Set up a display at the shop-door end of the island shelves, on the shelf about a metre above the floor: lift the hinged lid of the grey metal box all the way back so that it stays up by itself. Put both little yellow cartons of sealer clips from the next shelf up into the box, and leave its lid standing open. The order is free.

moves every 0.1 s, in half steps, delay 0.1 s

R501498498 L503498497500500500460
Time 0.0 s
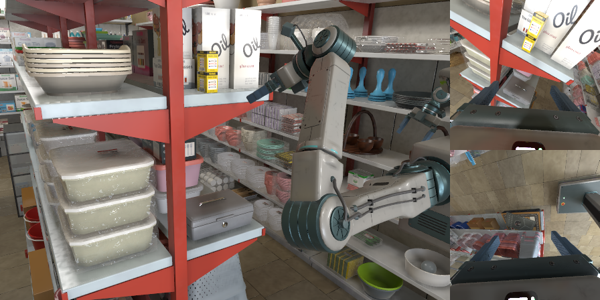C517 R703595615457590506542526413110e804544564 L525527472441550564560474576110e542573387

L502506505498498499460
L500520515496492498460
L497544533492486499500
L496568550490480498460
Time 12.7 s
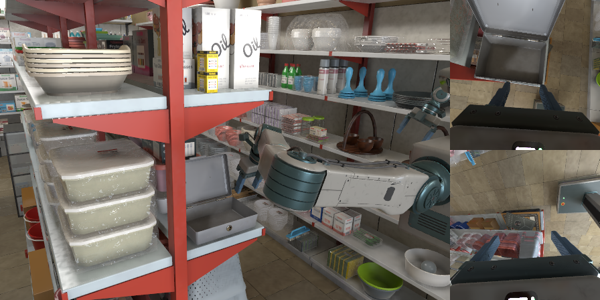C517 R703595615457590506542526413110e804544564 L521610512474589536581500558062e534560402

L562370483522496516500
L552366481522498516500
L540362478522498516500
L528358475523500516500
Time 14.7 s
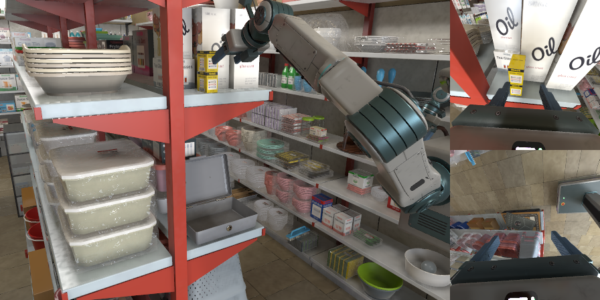C517 R703595615457590506542526413110e804544564 L499508495451544575583500555062e566529386

hold
L497492497
L502496496502500501500
hold
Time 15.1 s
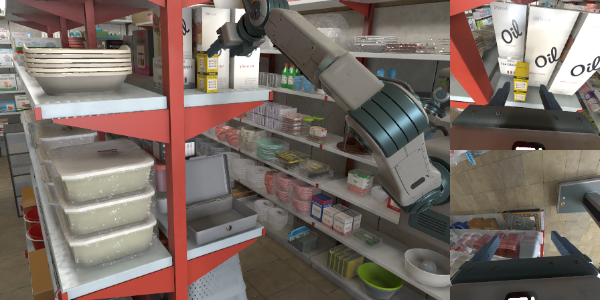C517 R703595615457590506542526413110e804544564 L497505494450542576583500555062e566527387

hold
hold
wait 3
L503496497
hold
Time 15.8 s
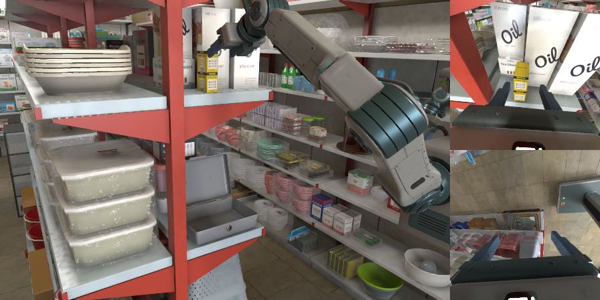C517 R703595615457590506542526413110e804544564 L497505494450542576583500555062e566528386

hold
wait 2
L487494505502502501500
L472492514502504501500
L461496531498504499500
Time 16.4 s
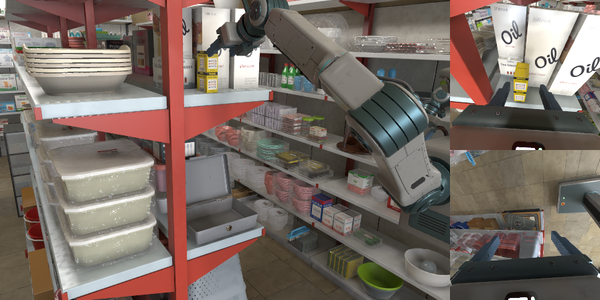C517 R703595615457590506542526413110e804544564 L495504495451541577584500554062e566526388

L458504547494504498500
L462510554493502497500
L467512551494502498500
L475510544494500498500
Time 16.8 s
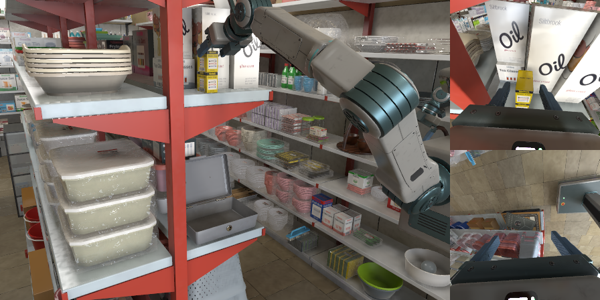C517 R703595616457590506542526413110e803544564 L489506504453545576585500553062e565518396

L480510533496500498500
L488506519
hold
hold
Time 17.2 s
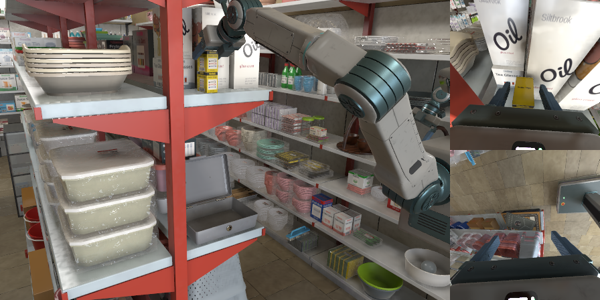C517 R703595615457590506542526413110e804544564 L486508508453547575585500553062e565515401

L501496498500500500468
hold
hold
hold
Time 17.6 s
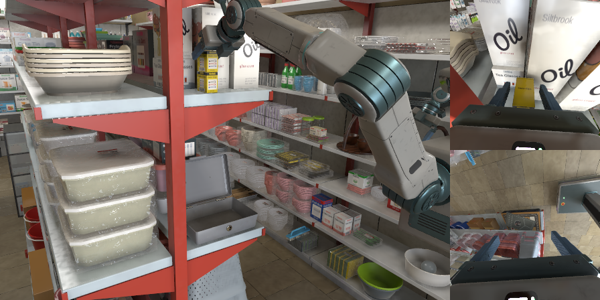C517 R703595615457590506542526413110e804544564 L486507508453547575585500553043e565515402

hold
L502498496
hold
L502498496500500500492
hold
L502498496500500500504
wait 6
L507486488502500501500
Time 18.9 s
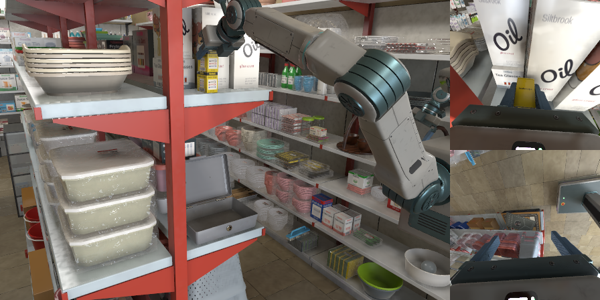C517 R703595615457590506542526413110e804544564 L486507508453547575585500553035e565515402

L515476474506500502500
L532474450507498503500
L547482431508496506500
L568502422504484502500
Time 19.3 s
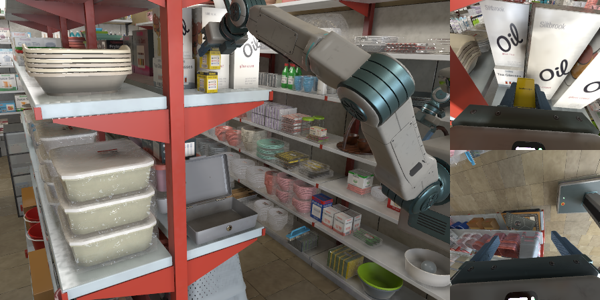C517 R703595616457590506542526413110e804544564 L488505504452544576585500553035e566516398

L581528428496474498500
L586560445492466494500
L583588468491462492500
L573608487491464492500
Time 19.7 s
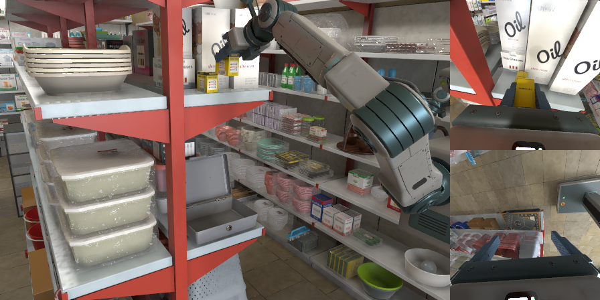C517 R703594615457590506542526413110e804544564 L501510493443545568577500564035e568527386

L561622500491466492500
L547628507492470492500
L537632511494472493500
L527634518496474494500
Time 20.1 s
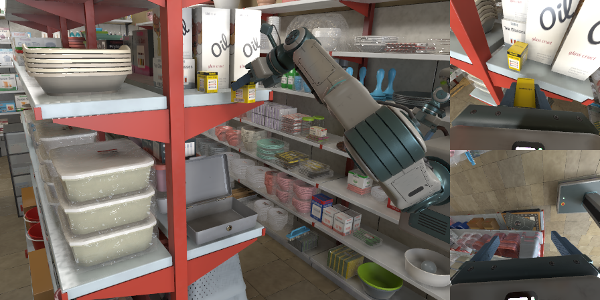C517 R704595616457590506542526413110e803543564 L510530494433551554563500578035e564536382

L520634524496476494500
L512634529496478494500
L503632534497478497500
L495630537499480497500
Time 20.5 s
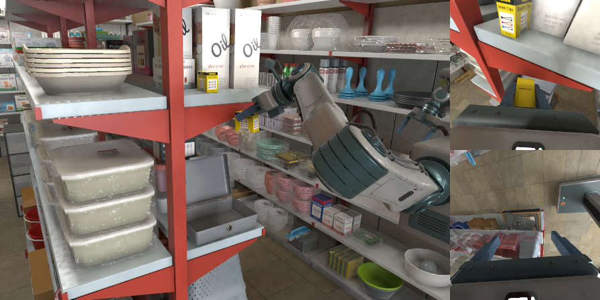C517 R703595615457590506542526413110e804544564 L513555499428554543551500586035e551546387

L488630538499480497500
L482628538501484498500
L477628538500484500500
L473626538500486500500
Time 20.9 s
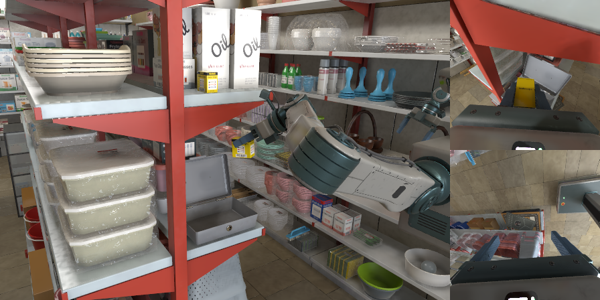C517 R703595615457590506542526413110e804544564 L510574505424555535542500591035e545547394

L468624541500486500500
L463622541500488500500
L461622542500490500500
L458620539500492500500
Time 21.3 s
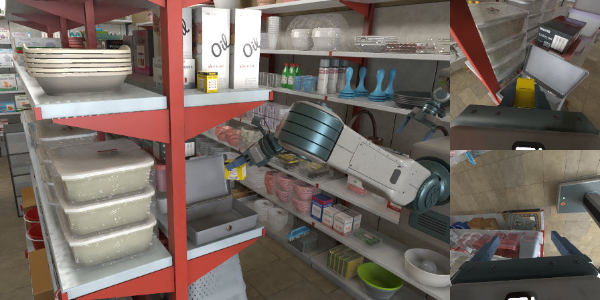C517 R703595615457590506542526413110e804544564 L504597512421554529534500594035e540534412

L457614536499492502500
L462598528
L469576522502494501500
L482548512
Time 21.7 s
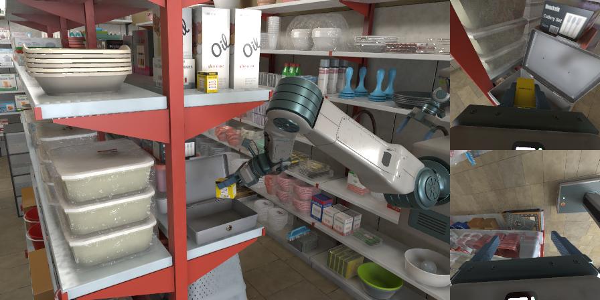C517 R703595616457590506542526413110e804544564 L497614518420554525530500595035e537528432

L492522503500498500500
hold
hold
hold
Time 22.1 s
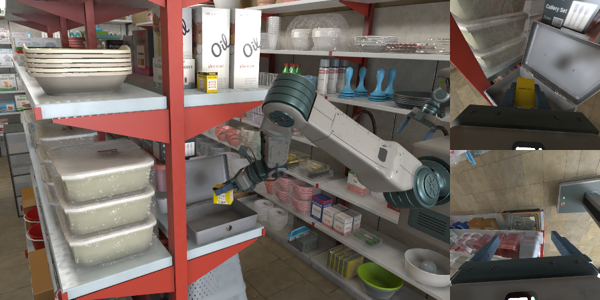C517 R703595615457590506542526413110e804544564 L496617518419554525529500596035e536528437

hold
hold
hold
L501498498
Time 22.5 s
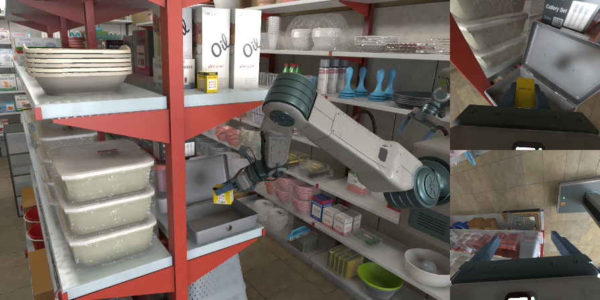C517 R703595616457590506542526413110e804544564 L496617519419554525529500596035e536527437

L493502501502500501500
L480510507503500503500
L457522519502500505500
L433536530503500508500
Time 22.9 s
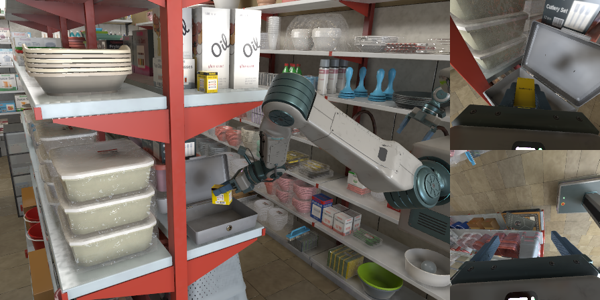C517 R704594615457590506542526413110e804544564 L493619520419552525529500596035e535528440

L421548538504500510500
L421560538504502510500
L440570529503502508500
L463578515
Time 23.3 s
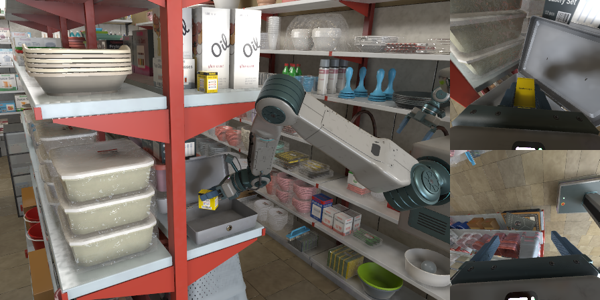C517 R703595616457590506542526413110e804544564 L480628526416548526530500596035e533531455

L485576505
L496566498
L501552498
L501538498
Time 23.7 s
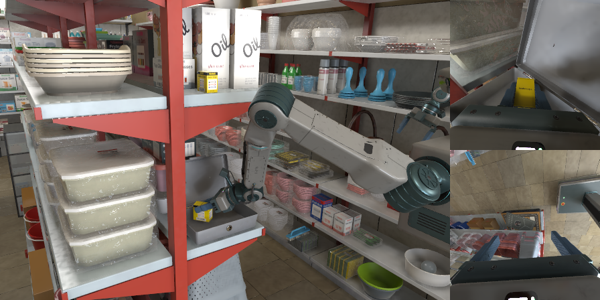C517 R703595615457590506542526413110e804544564 L478640527416547527530500595035e530537465

L501526498500500500519
L501514498
hold
hold
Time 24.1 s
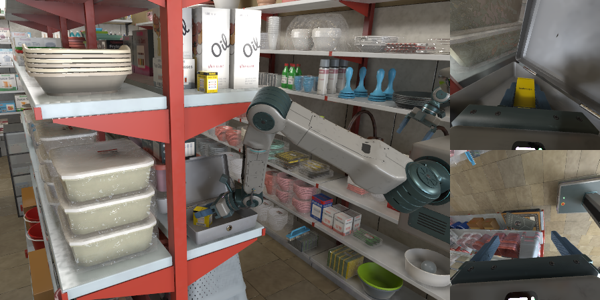C517 R703595615457590506542526413110e804544564 L478643527416547527530500595043e530538468

hold
hold
hold
hold
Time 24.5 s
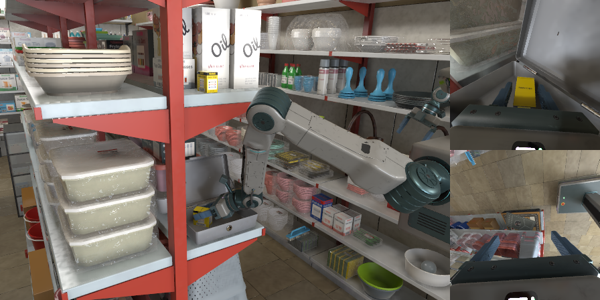C517 R703595616457590506542526413110e804544564 L478644527416547527530500595054e530539468

L509478495
L519456491500500500508
L532428485
L547410476499500497500
L560396467499502493500
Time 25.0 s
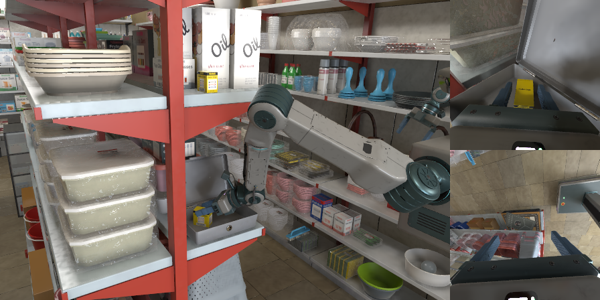C517 R703595616457590506542526413110e804544564 L481636526416547526530500595054e531534459

L569386460498504490500
L573382455498504490500
L575382451496504490500
L574382449496506490500
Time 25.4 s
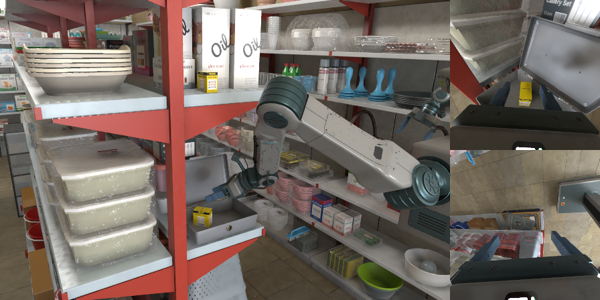C517 R703595615457590506542526413110e804544564 L492618520419551527531500595062e535530434

L571382450497508488500
L567380448497510488500
L564378447496510490500
L557376446496514490500
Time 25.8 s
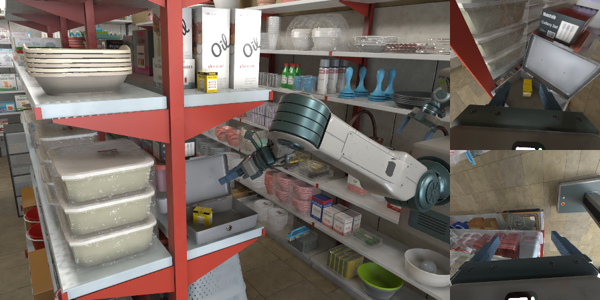C517 R703595615457590506542526413110e804544564 L504599512423557529535499594062e539540408

L551372446495516491500
L541368448495520491500
L530366450496522494500
L518362453496526494500
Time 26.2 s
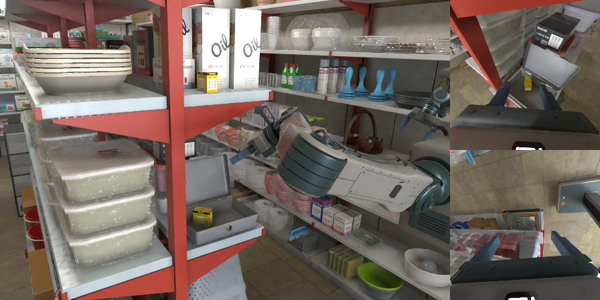C517 R703595615457590506542526413110e804544564 L511581505429561534542500591062e541551396

L506360455497530497500
L492356457499532497500
L481356462500534500500
L470356468500536500500
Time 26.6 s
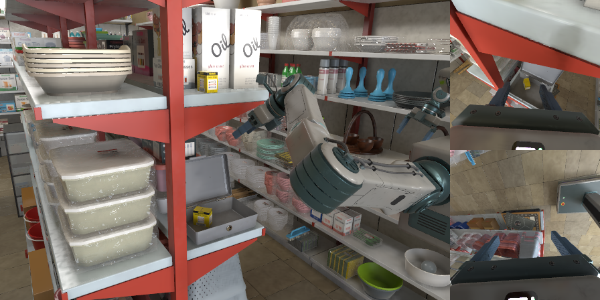C517 R703595615457590506542526413110e804544564 L512556497438564545558500581062e549551387

L464358472502538501500
L457362478501538503500
L453368482503536503500
L456386486505530504500
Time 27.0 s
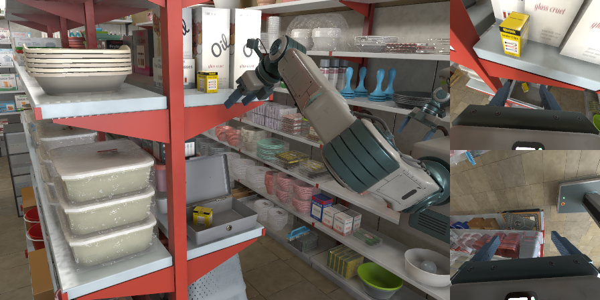C517 R703595615457590506542526413110e804544564 L507537493447565555572500569062e558540384

L465408490505524504500
L479440493
L489468495
hold
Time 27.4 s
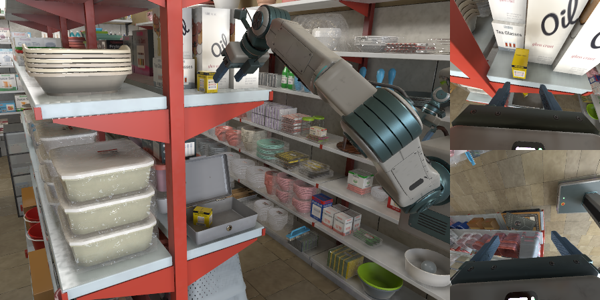C517 R703595615457590506542526413110e804544564 L501520492455563563582500558062e565528387

hold
hold
hold
L484498506502504501500
L466498518502506501500
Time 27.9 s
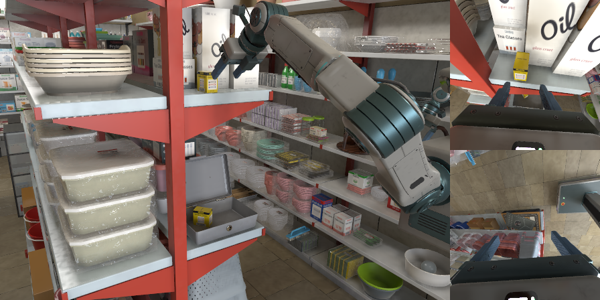C517 R703595615457590506542526413110e804544564 L500520491455563564582500557062e565528387

L449502539500508500500
L442508556497506497500
L446512562495504496500
L457514560493502495500
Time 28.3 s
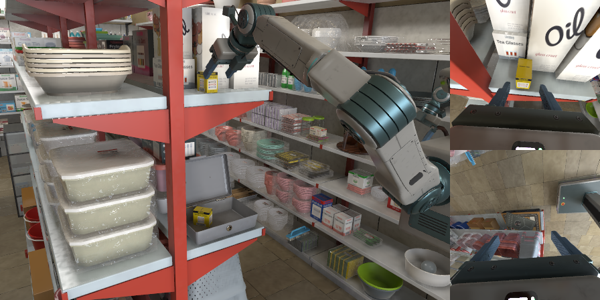C517 R703594615457590506542526413110e804544564 L492521498458563565584500554062e563521396

L470512550
L477510538494500498500
L487506521
hold
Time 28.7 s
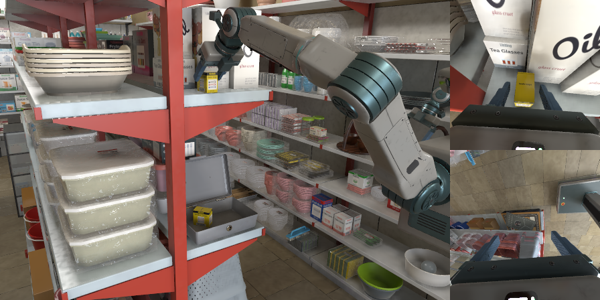C517 R703595616457590506542526413110e804544564 L486523507460567563585500553062e562514405

hold
L499498497500500500468
hold
hold
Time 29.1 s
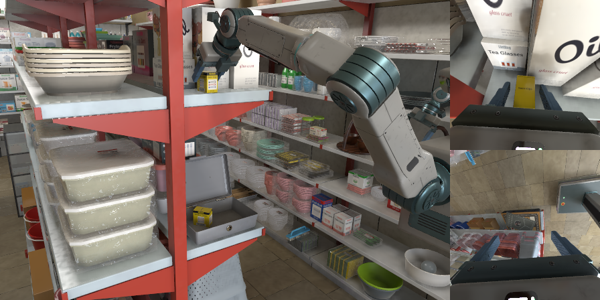C517 R703595615457590506542526413110e804544564 L486523507460567563585500553062e562514406

hold
L503498499
hold
hold
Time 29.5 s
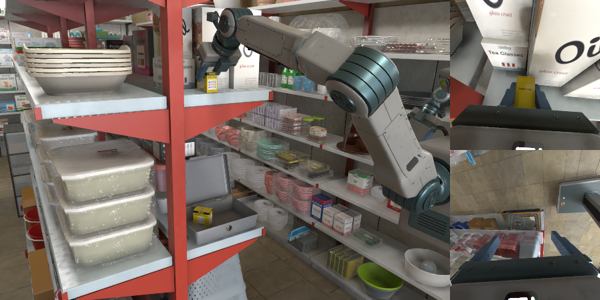C517 R703595615457590506542526413110e804544564 L486523507460567563584500553035e562514406

L502498496500500500493
L502498496500500500504
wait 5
L510486487503500503500
L520476474507500505500
L537472448508498506500
L555480426510496507500
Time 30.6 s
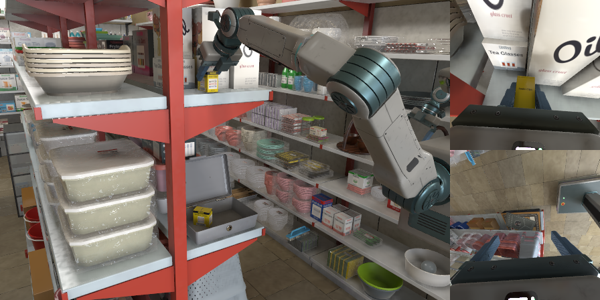C517 R703595616457590506542526413110e804544564 L486522506460566564584500554035e563515404

L581498417505486504500
L597520424500476500500
L602552450497466497500
L597584480495464496500
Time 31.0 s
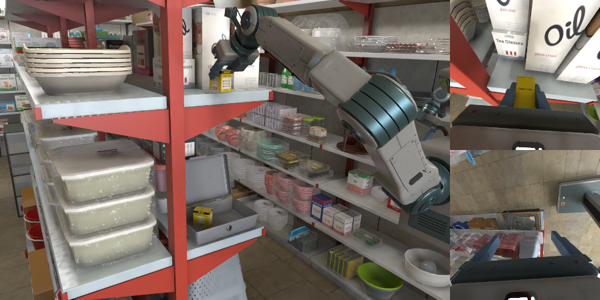C517 R703594615457590506542526413110e804544564 L497521494454562563581500559035e564526390

L581610508495466496500
L565626525495470496500
L548632535497474497500
L536636539497478497500
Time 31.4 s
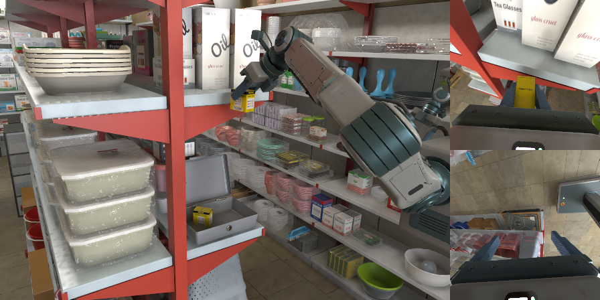C517 R704595616457590506542526413110e803543564 L512539494443565551567500574035e560537384

L526636541499480497500
L521636543499482497500
L515636546499484497500
L510638548499486497500
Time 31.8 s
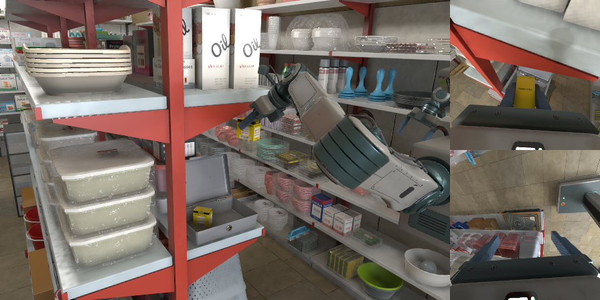C517 R703595615457590506542526413110e804544564 L516562502439566543558500582035e551542390

L506638548499488497500
L501638548499490497500
L496638546499490497500
L494638545499492497500
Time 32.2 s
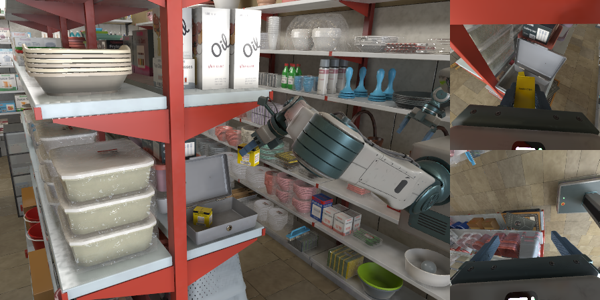C517 R703595615457590506542526413110e804544564 L517582509437567539552500585035e546540397

L493636543499494497500
L491632542499494497500
L492614535
L491590527499496497500
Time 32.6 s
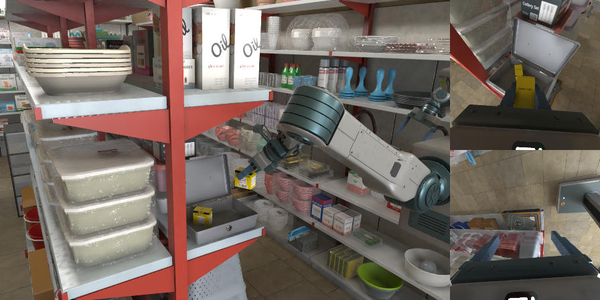C517 R703595615457590506542526413110e804544564 L515607517436568535548500588035e541527421

L496556516
L498526506
L501508498
hold
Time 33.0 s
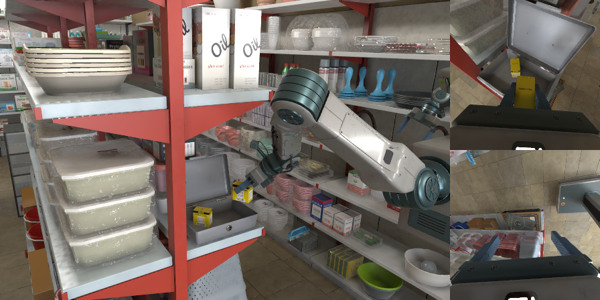C517 R703595616457590506542526413110e804544564 L514617521436569534547500588035e540524430

hold
hold
hold
hold
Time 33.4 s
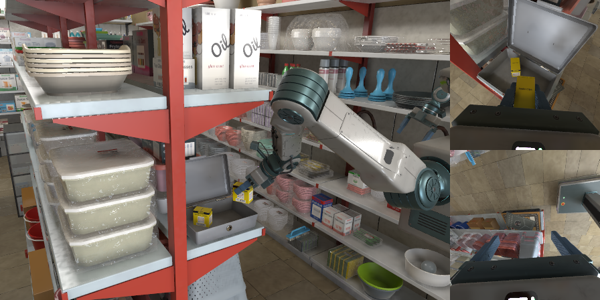C517 R703595615457590506542526413110e804544564 L514617520436569534547500588035e540524430

hold
L489506506
L475516518501500503500
L453534534
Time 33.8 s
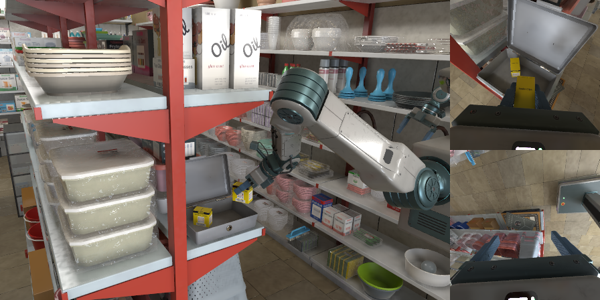C517 R703595615457590506542526413110e804544564 L513618521436569534547500588035e540524433

L437550547501500503500
L433562550501500503500
L442572545501500503500
L462578529501500503500
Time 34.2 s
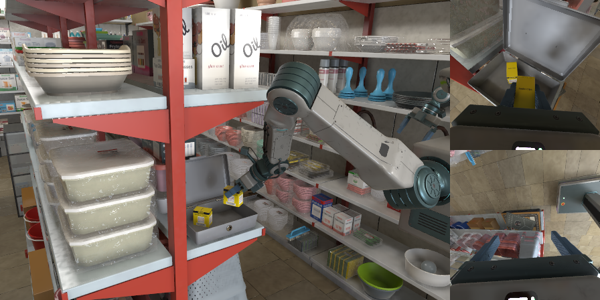C517 R703595615457590506542526413110e804544564 L504625527435568534546500589035e539522445

L479582513
L493572501
L499558497
L502544496
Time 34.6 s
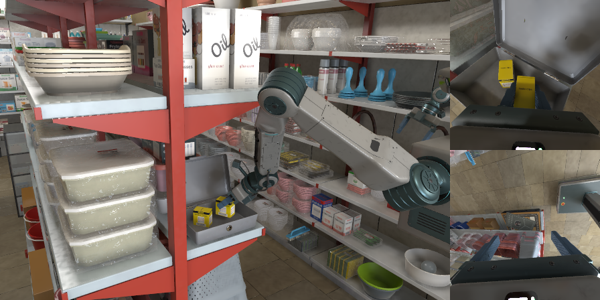C517 R703595616457590506542526413110e804544564 L499639531434567534546501589035e535528462

L501534498500500500519
L501520498
hold
hold
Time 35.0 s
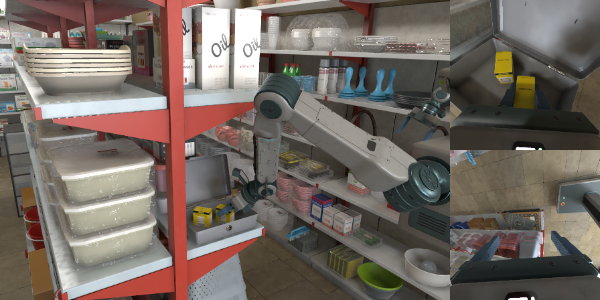C517 R703595616457590506542526413110e804544564 L499644531434567534546501589038e534530465

hold
hold
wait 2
L507482494
L515464491
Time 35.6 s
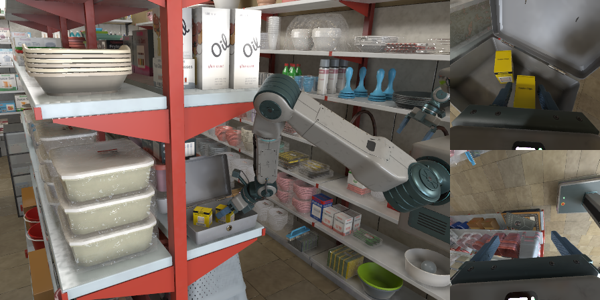C517 R703595615457590506542526413110e804544564 L499645531434567534546501589054e534530465

L524438484
L534420475500498500500
L547412455501496498500
L557412437500492496500
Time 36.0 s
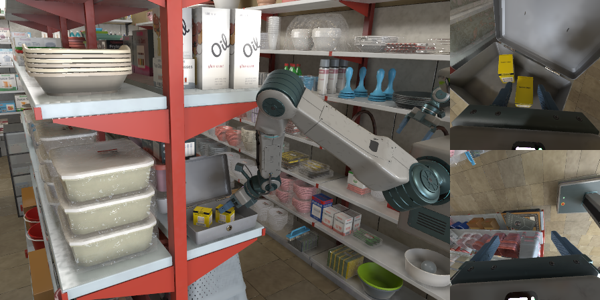C517 R703595616457590506542526413110e804544564 L502637530434567534546500589054e536526458

L564422425499492493500
L566432421497490492500
L560446430495492491500
L548460444497494492500
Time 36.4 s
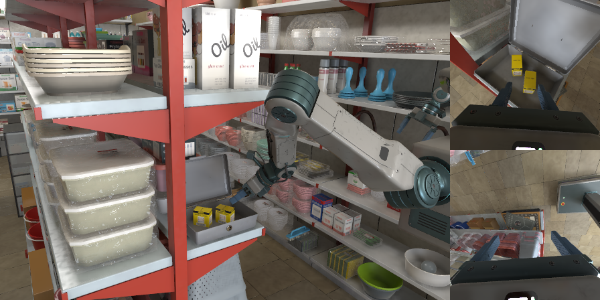C517 R704595615457590506542526413110e804544564 L513623518435570530542500591054e538528429

L530474465498496495500
L517486481
hold
L503496497
